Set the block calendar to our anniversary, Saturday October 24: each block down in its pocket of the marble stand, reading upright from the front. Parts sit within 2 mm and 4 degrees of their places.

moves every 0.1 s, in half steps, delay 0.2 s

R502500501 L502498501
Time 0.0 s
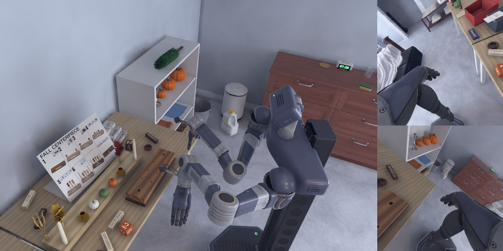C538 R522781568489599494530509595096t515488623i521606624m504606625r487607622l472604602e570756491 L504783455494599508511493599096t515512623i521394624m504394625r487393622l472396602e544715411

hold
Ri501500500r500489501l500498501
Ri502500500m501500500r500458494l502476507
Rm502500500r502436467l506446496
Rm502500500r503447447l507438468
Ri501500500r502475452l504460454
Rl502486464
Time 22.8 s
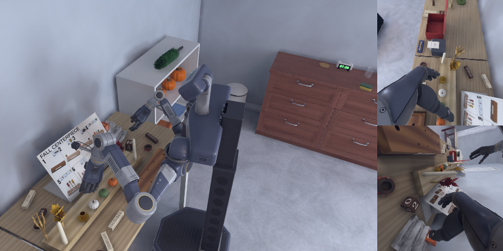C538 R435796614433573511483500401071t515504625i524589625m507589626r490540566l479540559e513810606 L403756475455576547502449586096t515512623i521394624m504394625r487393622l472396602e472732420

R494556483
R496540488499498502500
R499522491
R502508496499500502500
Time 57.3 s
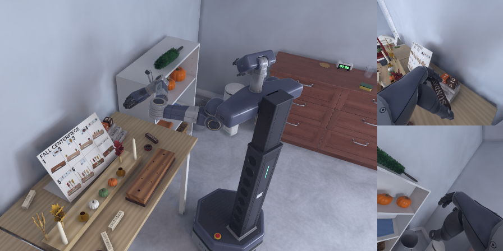C538 R602759743466575557469434569071t515504625i524589625m506590625r490540566l479539560e641805662 L429772646454583530571515569087t516509624i521419626m504394625r487396622l472406607e475730571

L512502496500494500500
L521504491500486500500e502492520
L529510486500480500500e505480526
L537512483500474500500e507478531
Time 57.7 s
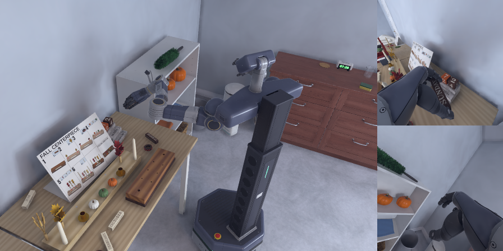C538 R601758743466575557469434569071t515504625i524589625m506590625r490540566l479539560e641805662 L429772645453583529570515570087t516509624i521419626m504394625r487396622l472406607e475730572

L545514480500468500500e509478541
L550516479500466500500e512476546
L551518480500464500500e513478547
L551518480498462499500e515482547
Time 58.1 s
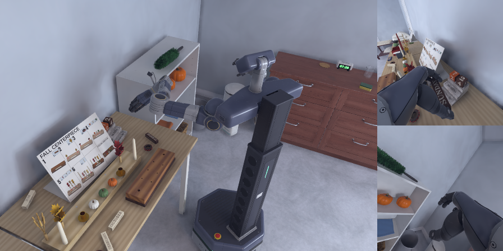C538 R601758743466575557469434569071t515504625i524589625m506590625r490540566l479539560e641805662 L436775641448583520555515582087t516509624i521419626m504394625r487396622l472406607e476726578

L551518480499462497500e516484545
L550518479501464498500e516486541
L550518479500464500500e518482540
L551520480500462500500e523478544
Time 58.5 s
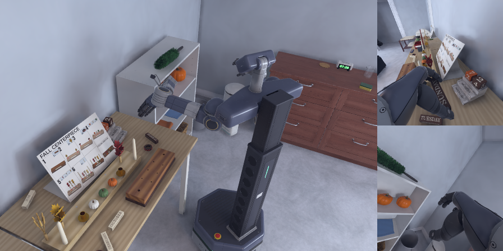C538 R601758743466575557469434569071t515504625i524589625m506590625r490540566l479539560e641805662 L447780637445583505530515594087t516509624i521419626m504394625r487396622l472406607e479721587

L551520482500462500500e525478540
L549518481501464498500e523484540
L549520481501464498500e521490534
L549520481501462498500e518496531
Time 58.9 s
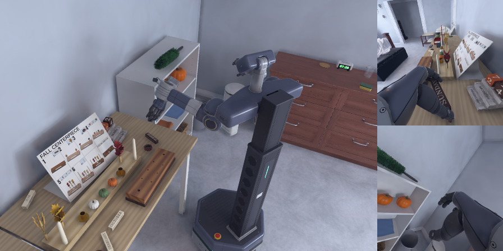C538 R601758743466575557469434569071t515504625i524589625m506590625r490540566l479539560e641805662 L458784632445583489503514599087t516509624i521419626m504394625r487396622l472406607e484717596

L551520482499462497500e515502528
L550520484499464497500e511506522
L548522483500464500500e506510517
L548524483500464500500e501514509
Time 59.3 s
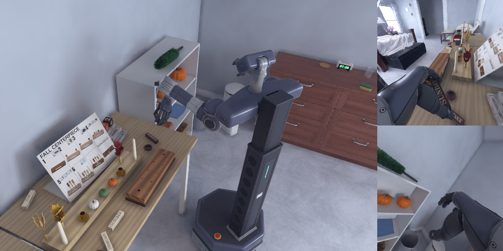C538 R601758743466575557469434569071t515504625i524589625m506590625r490540566l479539560e641805662 L469789628451583475475515596087t516509624i521419626m504394625r487396622l472406607e488715602

L548524483501464498500e496520505
L547524485501464498500
L547524487500462500500
L547524487500462500500
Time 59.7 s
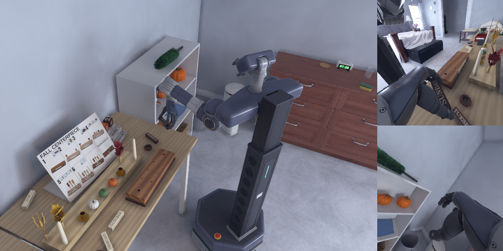C538 R601759743466575557469434569071t515504625i524589625m506590625r490540566l479539560e641805662 L480794624460583462450515585087t516509624i521419626m504394625r487396622l472406607e488717604

L547526487501464498500
L547528487503464499500
L547528487500464500500
L546528488500464500500
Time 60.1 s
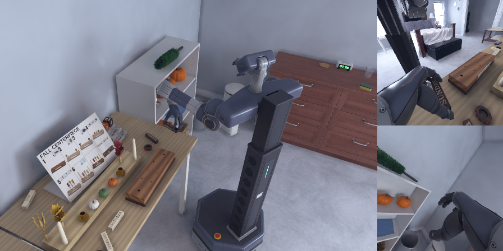C538 R601758743466575557469434569071t515504625i524589625m506590625r490540566l479539560e641805662 L491800621472583452428515568087t516509624i521419626m504394625r487396622l472406607e486722603

L544532492500464500500
L543534496503462499500
L540536497503462499500
L537538500500464500500m500519501e486536477
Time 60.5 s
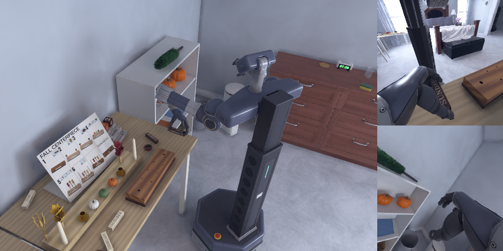C538 R601758743466575557469434569071t515504625i524589625m506590625r490540566l479539560e641805662 L502806619486583446412514546087t516509624i521419626m504394625r487396622l472406607e483727600

L530542506500464500500
L523546512501464498500
L510546519500464500500
L496544524502466501500
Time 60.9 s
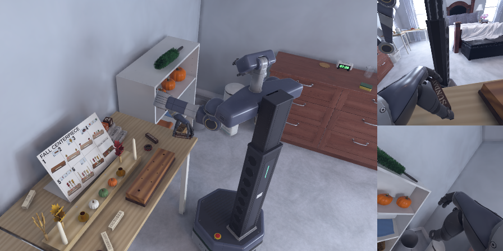C538 R601758743466575557469434569071t515504625i524589625m506590625r490540566l479539560e641805662 L510815620501583445403514519087t516509624i521419626m503394625r487396622l472406607e480734595

L488534523502470501500
L486526518502476501500
L491524511502486501500
L497524503
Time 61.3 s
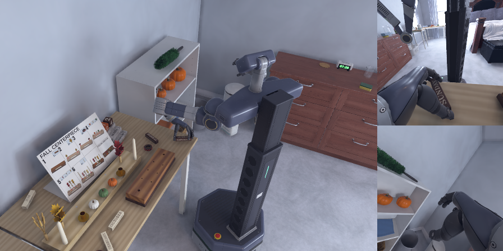C538 R601758743466575557469434569071t515504625i524589625m506590625r490540566l479539560e641805662 L511825625515583447401514494087t516509624i521419626m503394625r487397622l472406607e479742593

L500516500e503520499
hold
hold
L501500498500500500500
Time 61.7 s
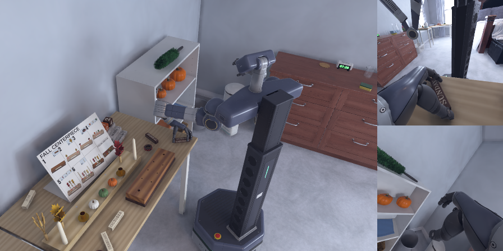C538 R601758743466575557469434569071t515504625i524589625m506590625r490540566l479539560e641805662 L509829626519584448402514488087t516509624i521419626m503394625r487396622l472406607e479747593

hold
Lt498486503m501514501r501505501
Lt499495501m500505501r500502500
Lt500501500i500499500m500499500r500499500l500499500
Lt500501500i500497500m500498499r500498500
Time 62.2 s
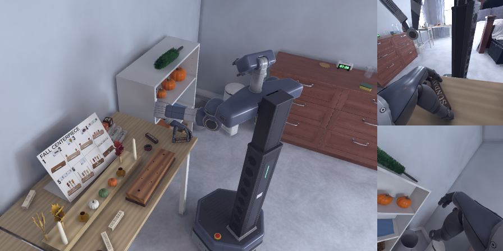C538 R601758743466575557469434569071t515504625i524589625m506590625r490540566l479539560e641805662 L509829626519584448402515488087t516509624i521419626m504394625r487396622l472406607e479747592

Lt500502499i500496500m500497498r500496499l500498499
Lt500502499i500495500m500496498r500496498l500496498
Lt499510494i500482499m500490493r500488493l500489494
Lt499515492i500467491m500486490r501485490l500481488
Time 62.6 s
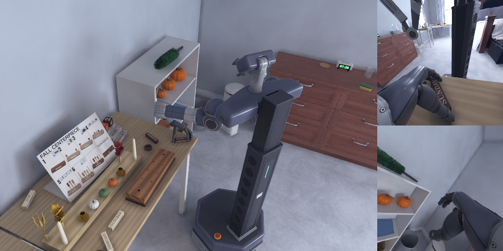C538 R601758743466575557469434569071t515504625i524589625m506590625r490540566l479539560e641805662 L509829627519584448402514488093t517512623i521416626m504392624r487394622l472405607e479747592

Lt499514492m500488491l499480486
Lt497505496i500482491m500493495r500493495l499486490
Lt499500499m500500501r500499500
Lm500504503r500502502
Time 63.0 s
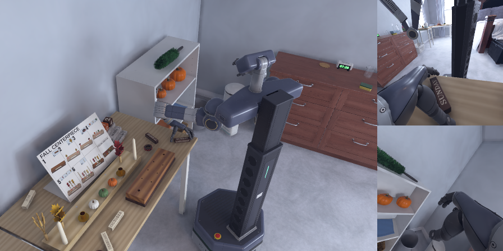C538 R601758743466575557469434569071t515504625i524589625m506590625r490540566l479539560e641805662 L509829626519584448402514488096t516525616i521387620m504379615r488379613l473391599e479747592

hold
hold
hold
hold
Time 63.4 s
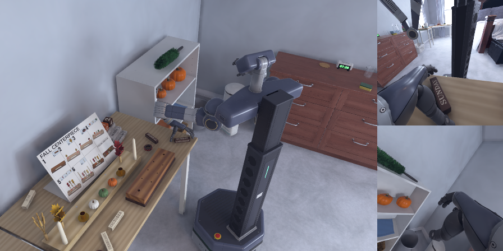C538 R601758743466575557469434569071t515504625i524589625m506590625r490540566l479539560e641805662 L509829626519584448402515488096t515525615i521381616m504380616r488380613l472383593e479747592

L501480503
L500462506500498500500
L494468509500486500500
L492484510500476500500
L490492509500468500500
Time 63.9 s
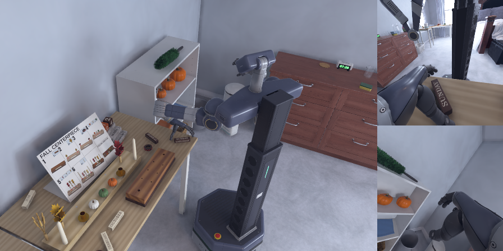C538 R601758743466575557469434569071t515504625i524589625m506590625r490540566l479539560e641805662 L509825627519584449402514487096t515525615i521381616m504381617r488380613l472383593e479745592

L489492511500462500500t500498501i500502501m500502502r500502502l500502502
L487492510500460500500t500496502i500503501m501500500
L487492510500460500500t500499501i500502501m500502501
L489492511502460501500t500496502i500502501
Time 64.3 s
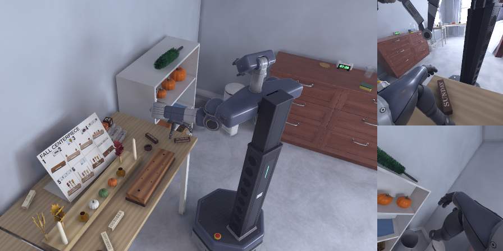C538 R601758743466575557469434569071t515504625i524589625m506590625r490540566l479539560e641805662 L507823630530583454407514465096t515525615i521381616m504381617r488380614l472384593e477744585

L489492511502460501500t501489504i500505502m500503501
L489492511500460500500t500501500i500499500m500500501
L489492511500460500500t500498500i500500501m500500501
L491492511500460500500t500507497i500497499
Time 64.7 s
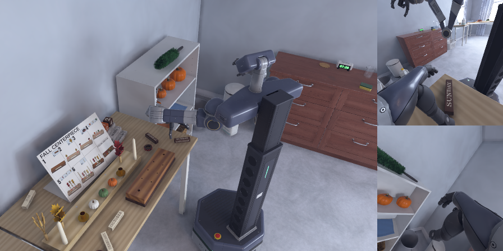C538 R601758743466575557469434569071t515504625i524589625m506590625r490540566l479539560e641805662 L505821633543584466422514439096t515520618i521385618m504383618r488382615l472385595e475743575

L492492510502460501500t500504499
L492492510502460501500t500504499
L492490510500460500500
L492490510500460500500
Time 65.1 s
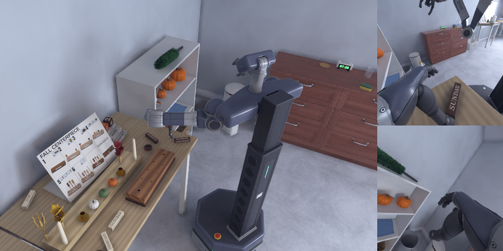C538 R601758743466575557469434569071t515504625i524589625m506590625r490540566l479539560e641805662 L503820637551584480445514418096t515522617i521384618m504383619r488382615l472385595e474741564

L492492510500460500500
L492492510500460500500
L492492510502462501500
L494490509502462501500
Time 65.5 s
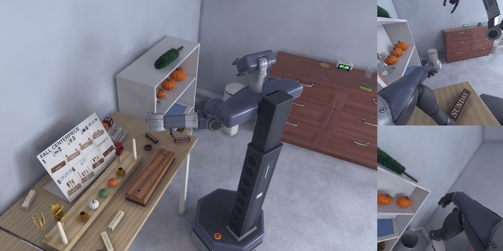C538 R601758743466575557469434569071t515504625i524589625m506590625r490540566l479539560e641805662 L501818640555584496472514405096t515523617i521383617m504383619r488382615l472385595e475739554

L494490509500460500500
L496488509500460500500
L499488508500460500500
L505492498500460500500
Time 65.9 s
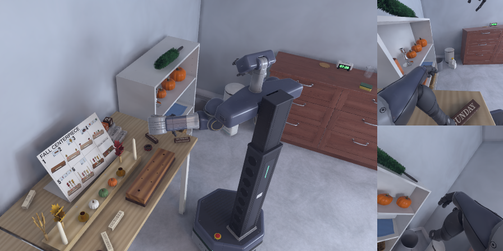C538 R601758743466575557469434569071t515504625i524589625m506590625r490540566l479539560e641805662 L499816643553584513502514401096t515523617i521383617m504383619r488382615l472385595e477737546

L512496487502460501500
L514498482502460501500
L516502483500460500500
L516504483500462500500
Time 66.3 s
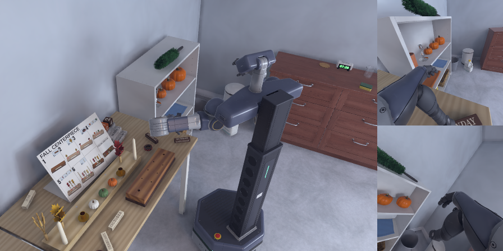C538 R601758743466575557469434569071t515504625i524589625m506590625r490540566l479539560e641805662 L499815643547584529532514406096t515523617i521383617m504383619r488382615l472385595e479734539

L514504482499462502500
L514504482499460502500
L516504483500460500500
L514504482500460500500e513554484
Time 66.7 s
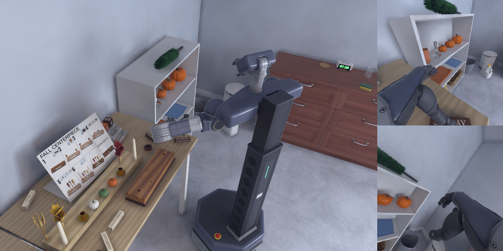C538 R601758743466575557469434569071t515504625i524589625m506590625r490540566l479539560e641805662 L502815640536584541558515420096t515523617i521383617m504383619r488382615l472385595e482738532

L514506482500462500500e513558495
L516506483500462500500
L515506485500460500500
L515506485499460502500
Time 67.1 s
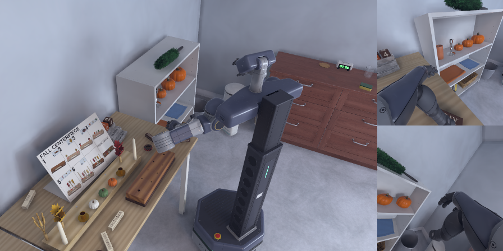C538 R601758743466575557469434569071t515504625i524589625m506590625r490540566l479539560e641805662 L505816637522583551579514441096t515523617i521383617m504383619r488382615l472385595e486750528

L515506485497460501500e521586522
L515506485498460499500e525582530
L515506485500462500500e532582533
L515506485500462500500e538582535
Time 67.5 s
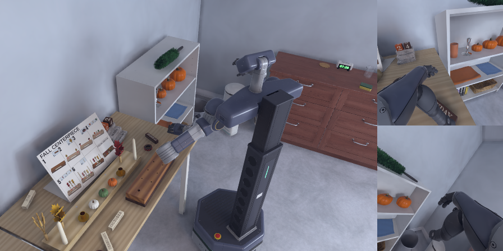C538 R601758743466575557469434569071t515504625i524589625m506590625r490540566l479539560e641805662 L507818633506583555594514468096t515523617i521383617m504383619r488382615l472385595e491768530

L512506486499462502500
L512506487499466502500
L511506489500474500500
L507504492500480500500
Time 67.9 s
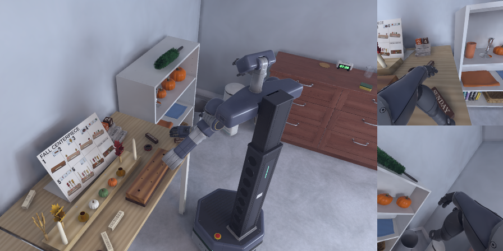C538 R601758743466575557469434569071t515504625i524589625m506590625r490540566l479539560e641805662 L509819630490583554599514496096t515523617i521383617m504383619r488382615l472385595e499786537

L505502493500486500500
hold
hold
hold
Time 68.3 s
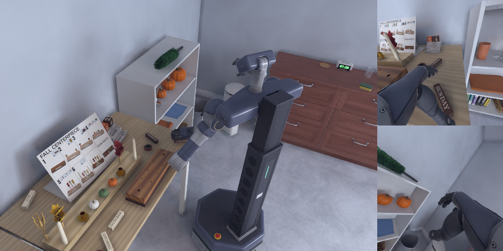C538 R601758743466575557469434569071t515504625i524589625m506590625r490540566l479539560e641805662 L511820628481583552598514513096t515523617i521383617m504383619r488382615l472385595e505794541

hold
hold
L500500500
hold
L500500500
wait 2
L500510500
L500522504499498502500
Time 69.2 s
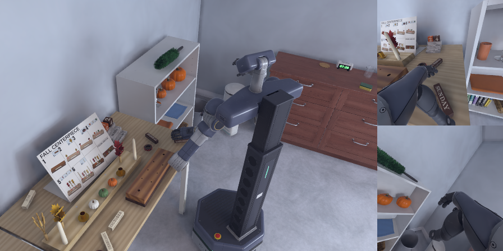C538 R601758743466575557469434569071t515504625i524589625m506590625r490540566l479539560e641805662 L510820629481583552598514513096t515523617i521383617m504383619r488382615l472385595e505794542

L500528506
L500530506
L501526503498500499500
L503520499
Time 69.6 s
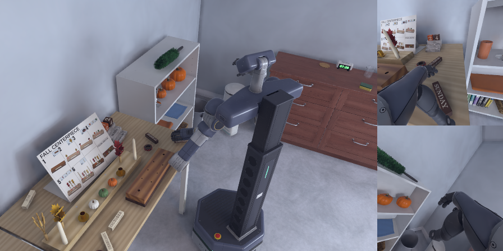C538 R601758743466575557469434569071t515504625i524589625m506590625r490540566l479539560e641805662 L510824630480583551598515514096t515523617i521383617m504383619r488382615l472385595e506795542

L501514498
L499510497
hold
hold
